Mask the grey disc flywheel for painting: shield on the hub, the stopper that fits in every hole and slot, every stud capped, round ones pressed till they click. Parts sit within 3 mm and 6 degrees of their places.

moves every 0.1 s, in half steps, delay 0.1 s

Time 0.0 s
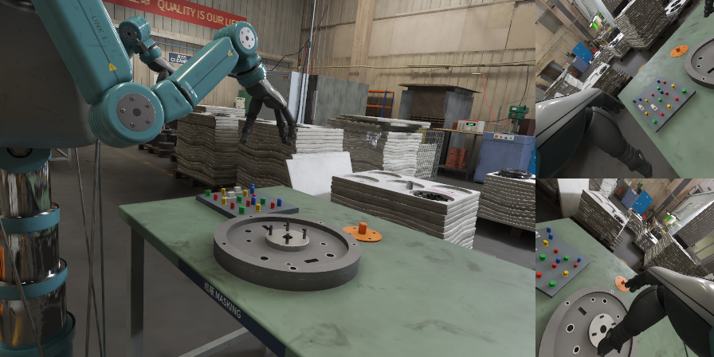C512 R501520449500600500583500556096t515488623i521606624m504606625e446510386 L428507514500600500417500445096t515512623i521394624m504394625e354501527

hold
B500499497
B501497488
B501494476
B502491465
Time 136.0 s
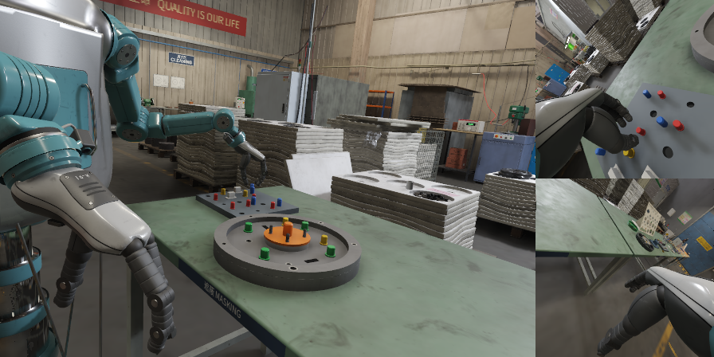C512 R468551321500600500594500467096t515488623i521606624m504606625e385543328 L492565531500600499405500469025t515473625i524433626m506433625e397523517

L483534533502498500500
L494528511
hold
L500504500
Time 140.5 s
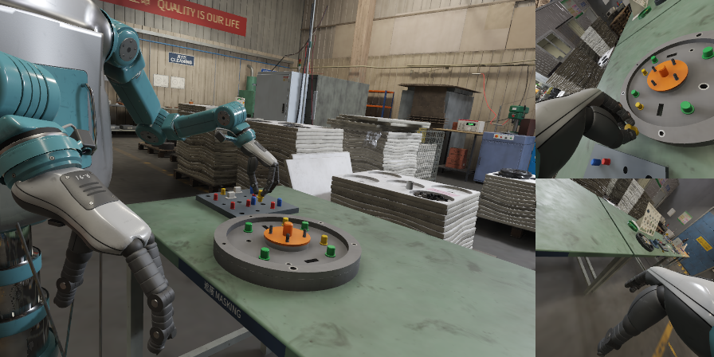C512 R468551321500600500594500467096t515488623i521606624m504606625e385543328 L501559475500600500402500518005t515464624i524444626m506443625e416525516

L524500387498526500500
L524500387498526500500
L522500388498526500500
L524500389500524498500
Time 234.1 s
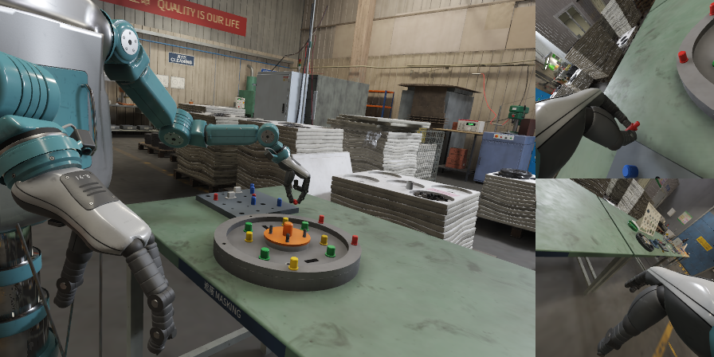C512 R468551321500600500594500467096t515488623i521606624m504606625e385543328 L528571512500600499401500490001t515465624i516443625m507456563e433524511

L446486587500470500500
L445496591500470502500
L445502591500472502500
L446510585502472500500
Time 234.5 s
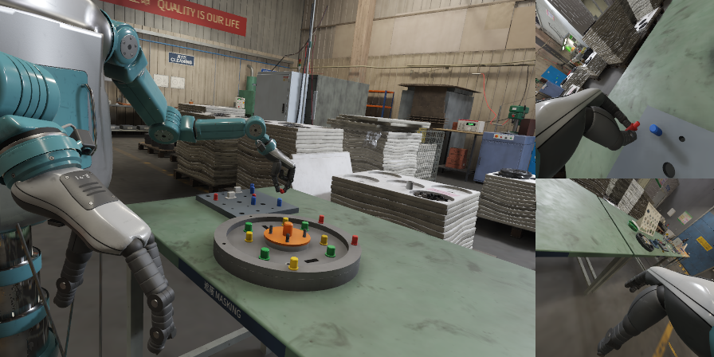C512 R468551321500600500594500467096t515488623i521606624m504606625e385543328 L517568530500600499405500469001t515465624i516443625m507456563e423523516

L452524574502474500500
L465534552500482502500
L484538527500492502500
L497534507
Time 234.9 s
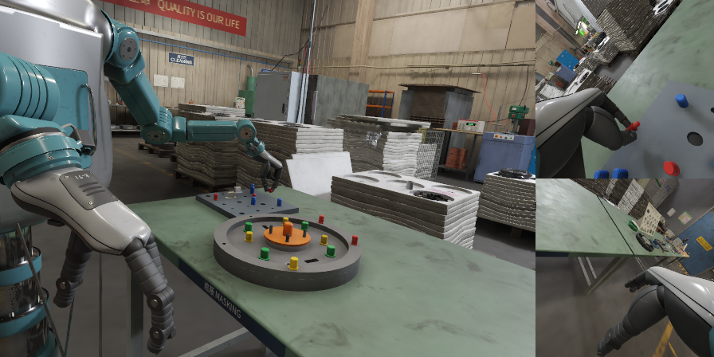C512 R468551321500600500594500467096t515488623i521606624m504606625e385543328 L508573543500600499411500455001t515465624i516443625m507456563e416524517

L500524498
L502512498
hold
hold
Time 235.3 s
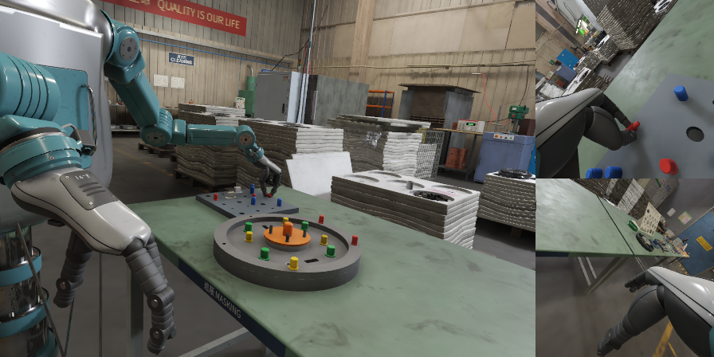C512 R468551321500600500594500467096t515488623i521606624m504606625e385543328 L508577544500600500411500455001t515466624i516443625m507456563e416525516

hold
Lt501495499i501504499
Lt500499500i500499500
Lt500501500
Lt500501500i499498500
Lt500502500i499498500
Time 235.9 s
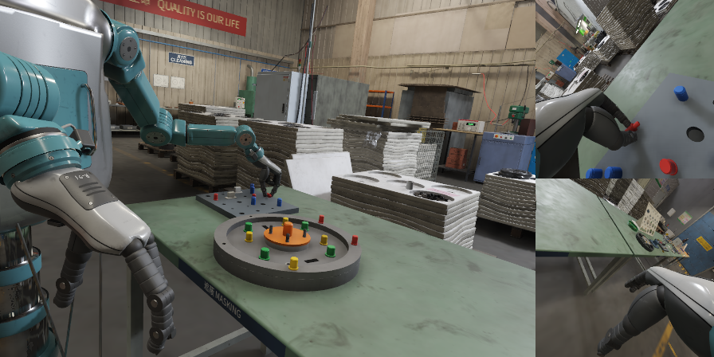C512 R468551321500600500594500467096t515488623i521606624m504606625e385543328 L508577544500600500411500455003t515467624i516442625m507456563e416525516

Lt500503500i499497500
Lt500505500i499493500m500499503
Lt500505500i499492500m500501504
Lt500505500i499492501m500501508
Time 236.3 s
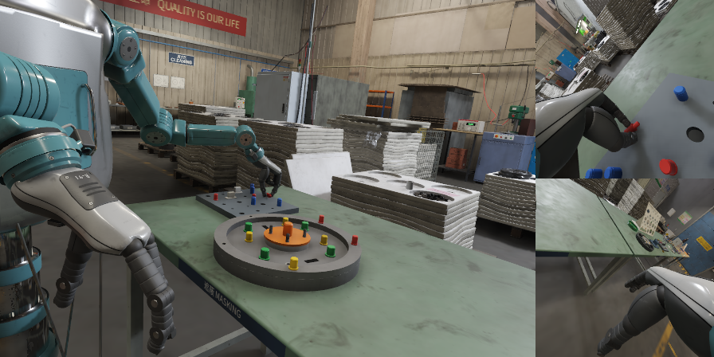C512 R468551321500600500594500467096t515488623i521606624m504606625e385543328 L508577544500600500411500455007t515469624i516440625m507456563e416525516

Lt500504500i499494501m500500505
L500500500t500504500i500499500m500500503
L498496500i500502500m500500502
L500490500m500500502
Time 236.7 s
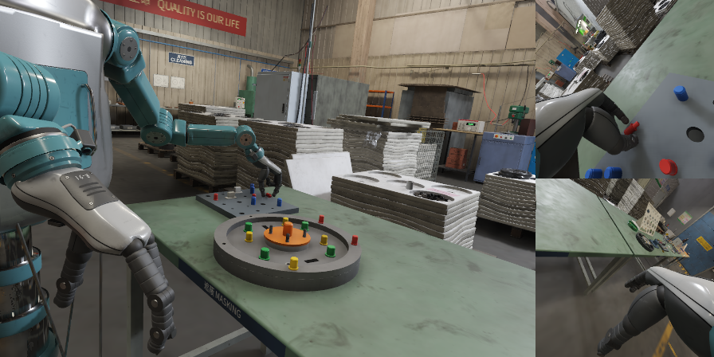C512 R468551321500600500594500467096t515488623i521606624m504606625e385543328 L508577544500600500411500455014t515473624i515432626m507456570e416525516

L500480500t500498500i500502500m500500502
L500472500m500500502
L500468500t500497501m499500502
L500476500t500498500m499500502
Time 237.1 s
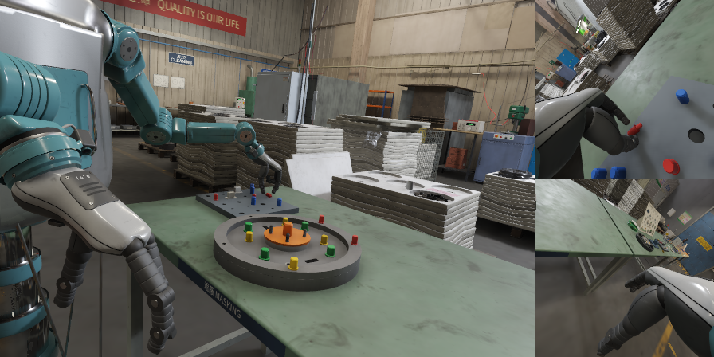C512 R468551321500600500594500467096t515488623i521606624m504606625e385543328 L508574544500600500411500455013t515474624i515434626m507457572e416524517

hold
L500496500
Li500501500
hold
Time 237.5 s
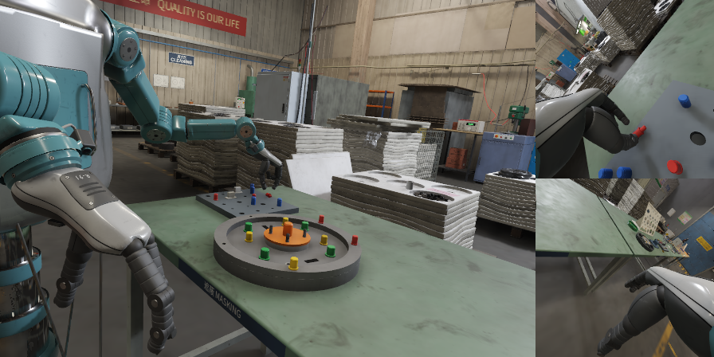C512 R468551321500600500594500467096t515488623i521606624m504606625e385543328 L508570544500600500411500455011t515472624i515434626m506457574e416523518

L500500502498500498500
L499500506489500494500
L494498511480500491500
L492498513474500488500
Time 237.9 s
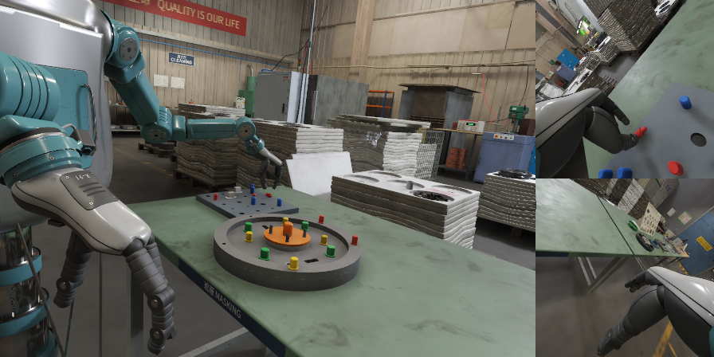C512 R468551321500600500594500467096t515488623i521606624m504606625e385543328 L508570544502600497411500455011t515472624i515435626m506457574e415523518

L492498513471500484500
L494500513469500484500
L494502513469500484500
L494502515471498484500
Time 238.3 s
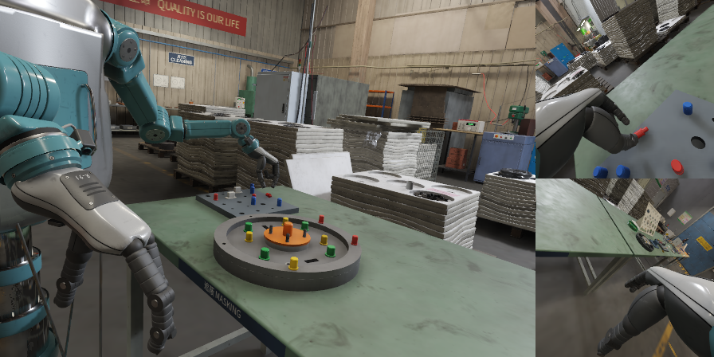C512 R468551321500600500594500467096t515488623i521606624m504606625e385543328 L507570546511597477411500455011t515472624i515435626m506457574e414524518

L492504515472498486500
L494506513472500486500
L494508513471500484500
L496510511471500484500
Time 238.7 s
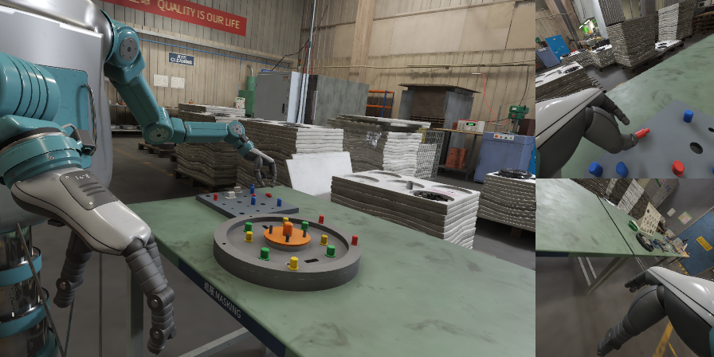C512 R468551321500600500594500467096t515488623i521606624m504606625e385543328 L506570548522588458411500454011t515472624i515435626m506457574e416524517

L495512507472500486500
L499514504474500488500
L498516502478500489500
L500510500
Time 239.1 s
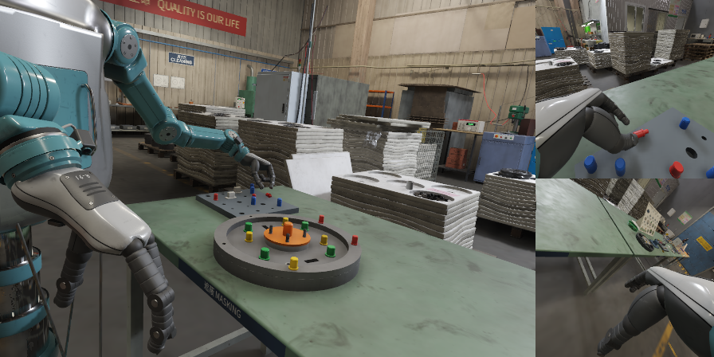C512 R468551321500600500594500467096t515488623i521606624m504606625e385543328 L505572549530575441411500454011t515472624i515435626m506457574e422523516

L500504500496500499500
hold
hold
hold
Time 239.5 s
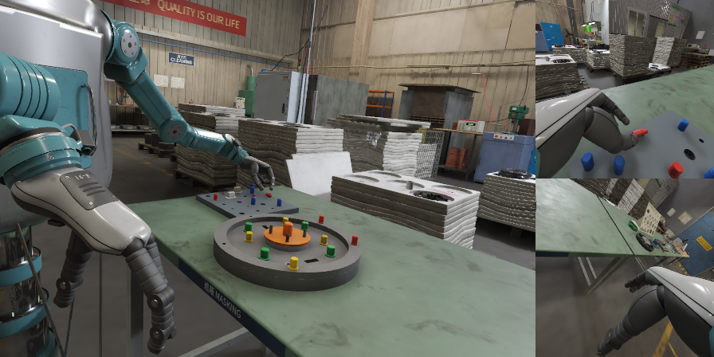C512 R468551321500600500594500467096t515488623i521606624m504606625e385543328 L506573549532570437411500454011t515472624i515435626m506457574e425522517

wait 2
L501506496
L504514489500502500500
L506516487500504500500
L506516487
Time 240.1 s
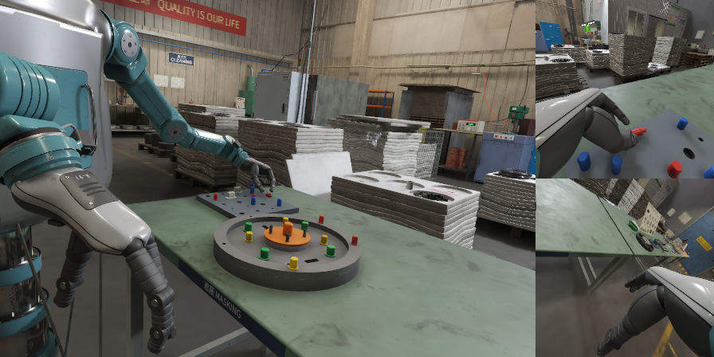C512 R468551321500600500594500467096t515488623i521606624m504606625e385543328 L506575548532570437411500455011t515472624i515435626m506457574e426522516

L506514487502502500500
L504516487502502500500
L503510493500502500500
hold
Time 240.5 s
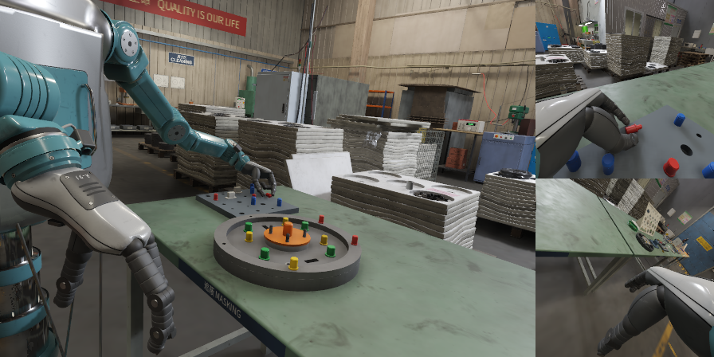C512 R468551321500600500594500467096t515488623i521606624m504606625e385543328 L507578545531571437410501457011t516471624i515435626m506457574e427523515

hold
hold
Lt498497501i500506500
hold
Lt499496500i501506500
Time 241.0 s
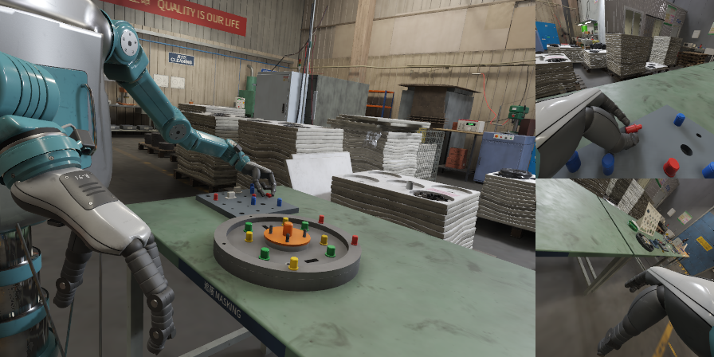C512 R468551321500600500594500467096t515488623i521606624m504606625e385543328 L507578546531571436410500457009t517471625i515437626m506457574e428522515

Lt498494499i500502499
Lt498493499
hold
Lt498496500
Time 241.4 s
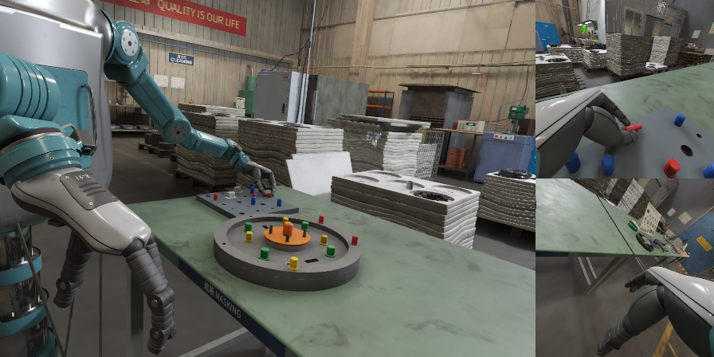C512 R468551321500600500594500467096t515488623i521606624m504606625e385543328 L507578546531571436410500457004t517465624i515438626m506457574e428522515

Lt498496500
Lt498496500
L500504498t498495500
Lt498497499i501504499
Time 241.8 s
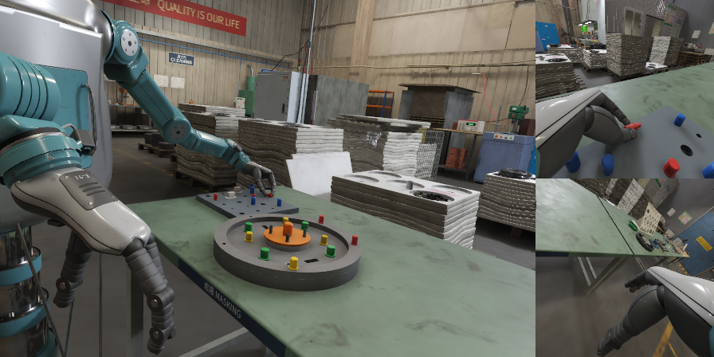C512 R468551321500600500594500467096t515488623i521606624m504606625e385543328 L507578546531571436410500457001t517463625i515437626m506457574e428522515

Lt498494497i501508498m500500498
Lt499490495i502512496m500500497
Lt499491496
Lm500500497
